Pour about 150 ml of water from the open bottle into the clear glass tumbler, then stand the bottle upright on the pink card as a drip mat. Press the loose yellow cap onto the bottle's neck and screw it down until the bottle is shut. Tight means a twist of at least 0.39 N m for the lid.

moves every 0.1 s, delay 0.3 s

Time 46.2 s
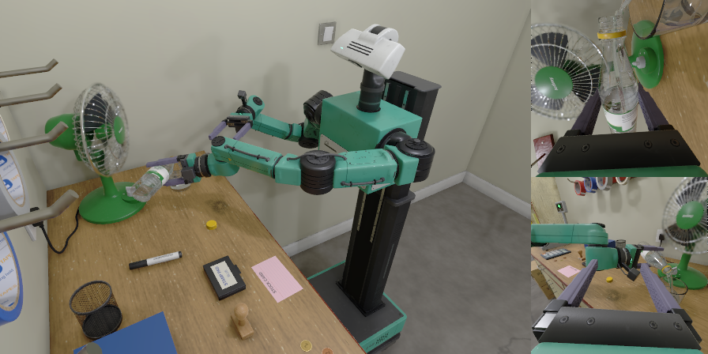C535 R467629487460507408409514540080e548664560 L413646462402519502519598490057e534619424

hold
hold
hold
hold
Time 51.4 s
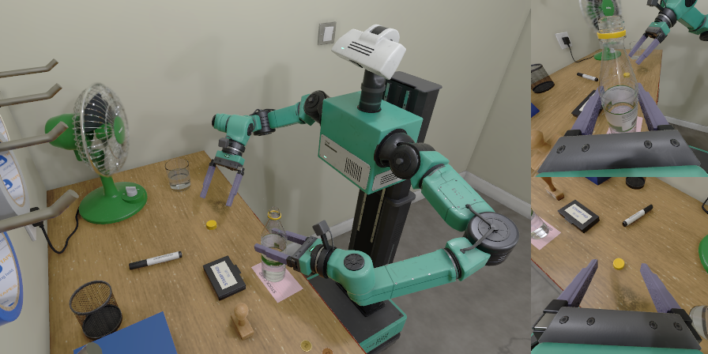C535 R463659444468571437411500545080e499643546 L500650397423521561562500578057e617628374

R501498502 L500499502
hold
R501499502
L501499501
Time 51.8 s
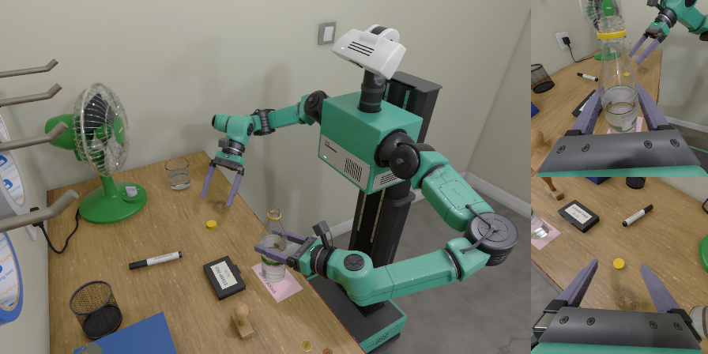C535 R463659444468571437411500545080e499643546 L499650397423521561562500578057e617628374

hold
R500500501500500500472
R499506498
R497514494
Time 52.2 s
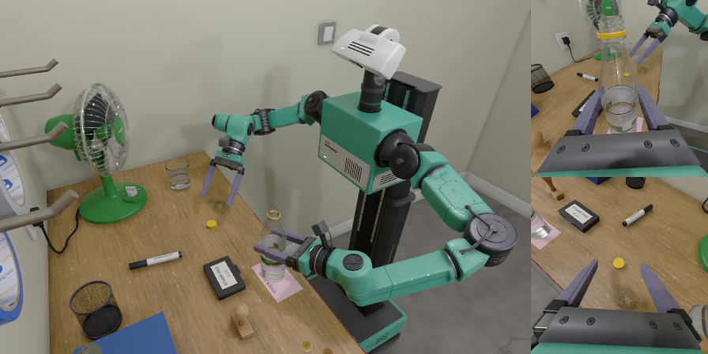C535 R463658444468571437411500545080e499643547 L499650397423521561562500578057e617629374

R495521490
R494524489
R495523490
R496519493
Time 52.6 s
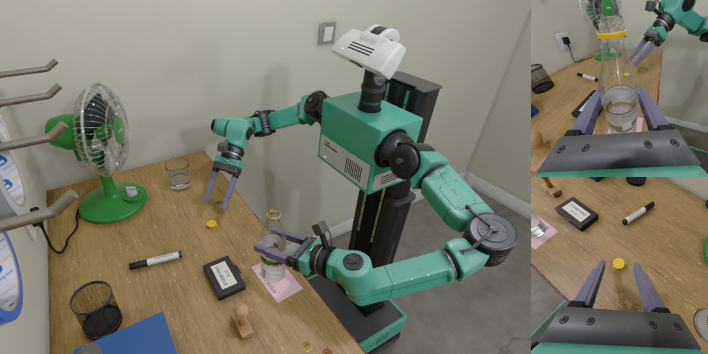C535 R462663442469571437411500545052e500644546 L499650397423521561562500578057e617629374

R498515495
R499511496
R500505498
hold
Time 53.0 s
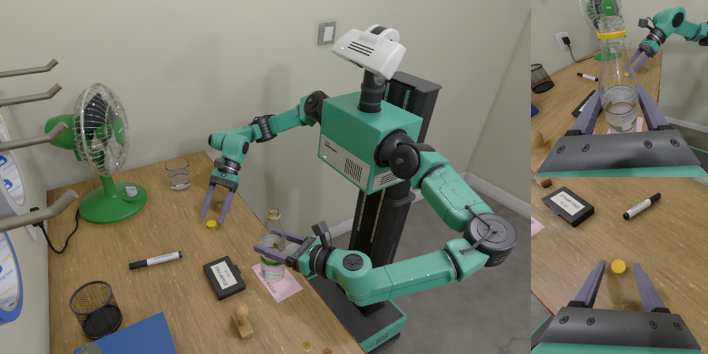C535 R460673438469571437411500545052e500648542 L499650397423521561562500578057e617629374

R501499501
hold
R500499501500500500488
hold
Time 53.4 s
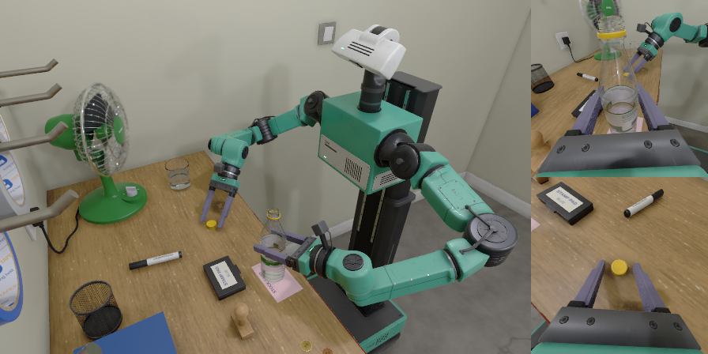C535 R459675437468571437411500545052e501649541 L499650397423521561562500578057e617629374

R500500500
hold
R501499500
hold
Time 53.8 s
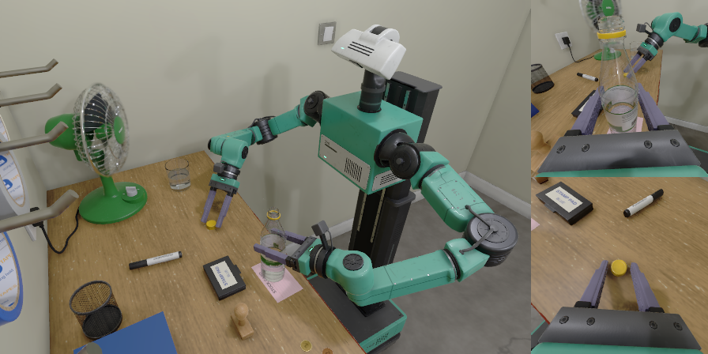C535 R459675437469571437411500545040e501649541 L499650397423521561562500578057e617629374

hold
hold
hold
R500499501500500500460
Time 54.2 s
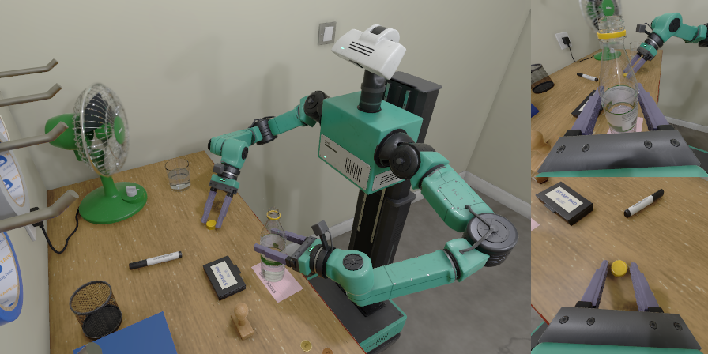C535 R459675437469571437411500545040e500650541 L499650397423521561562500578057e617629374

hold
hold
hold
hold
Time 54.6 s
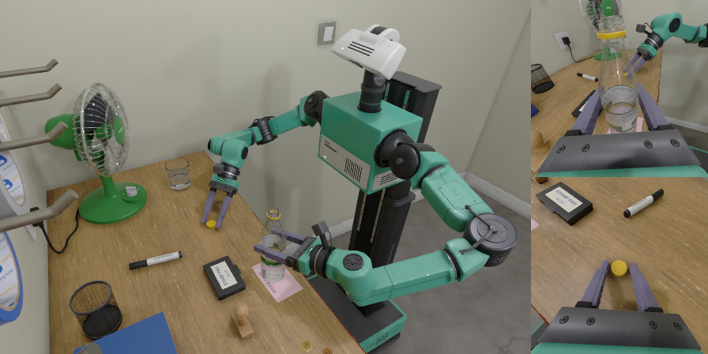C535 R459675437469571437411500545040e500650541 L499650397423521561562500578057e617629374

hold
hold
hold
hold
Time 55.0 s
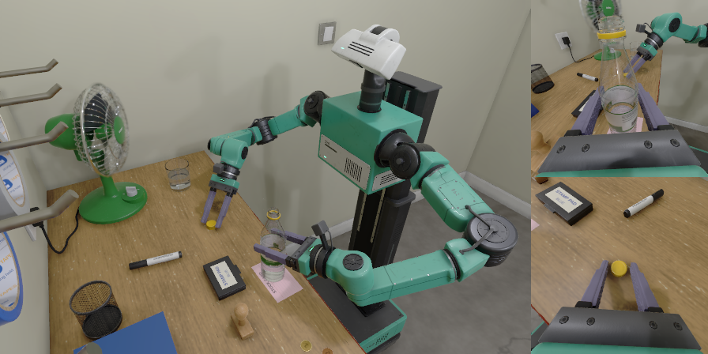C535 R459675437469571437411500545040e500650541 L499650397423521561562500578057e617629374

hold
R501496501
R501488501
R502478500499498501500
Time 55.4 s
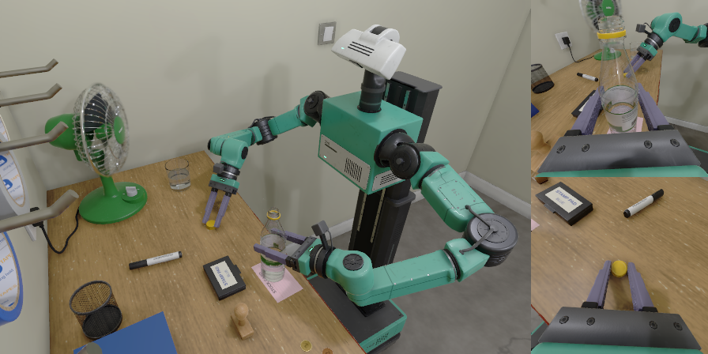C535 R459675437469571437411500545030e500650541 L499650397423521561562500578057e617629374

R504469498499495501500
R507461496500492500500
R509455493500489500500
R512452489500485500500
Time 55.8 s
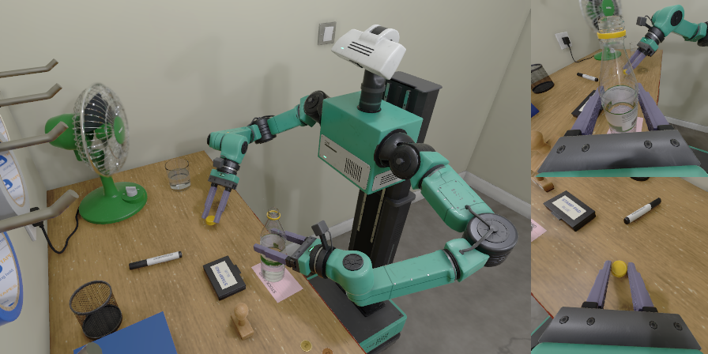C535 R459669436469570436410500543030e499648540 L499650397423521561562500578057e617629374

R516453486500483500500
R520456483500482500500
R522461481500482500500
R523465479500482500500
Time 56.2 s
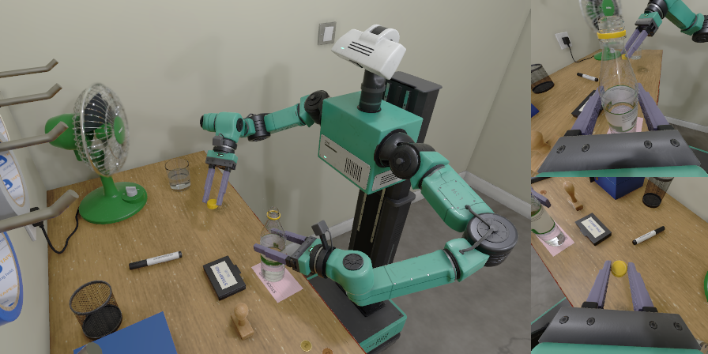C535 R463649432482571432403500526030e494643535 L499650397423521561562500578057e617629374

R525468479499482500500
R526470479499482500500
R525471478500482500500
R525473478500482500500
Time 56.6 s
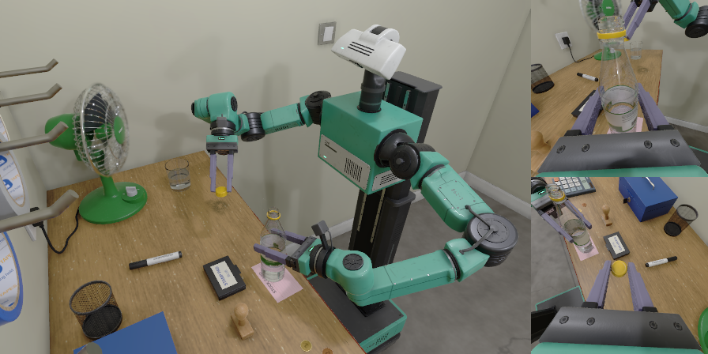C535 R473633423501571430400500498030e489635522 L499650397423521561562500578057e617629374

R527477477499482500500
R528482477499483500500
R528487476499483500500
R529491476499483500500
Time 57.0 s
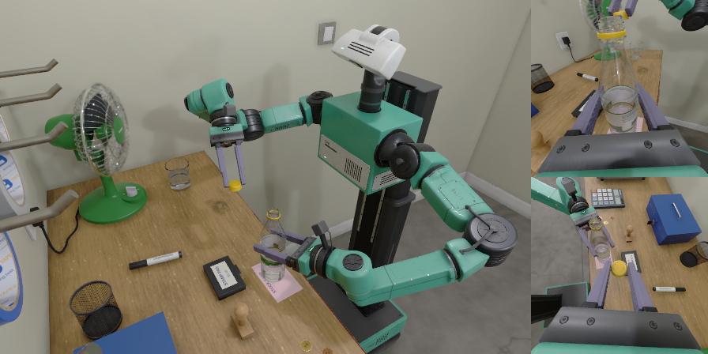C535 R483621413521571433404500471030e488626507 L499650397423521561562500578057e617629374

R529496475499483500500
R527500477500484501500
R523502481500487500500
R518502485499490500500
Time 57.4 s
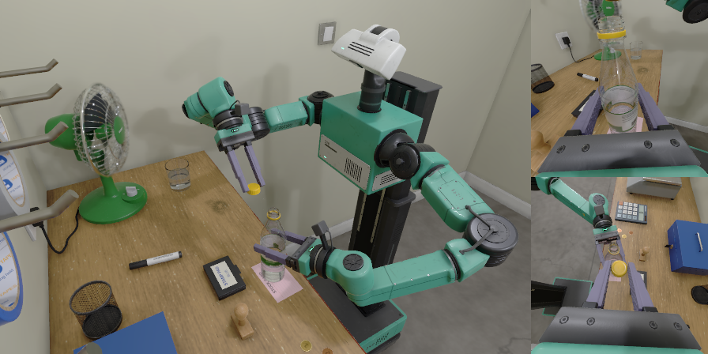C535 R495616402538570440415500447030e492618493 L499650397423521561562500578057e617629374

R513502490499493500500
R509501495499496500500
hold
hold
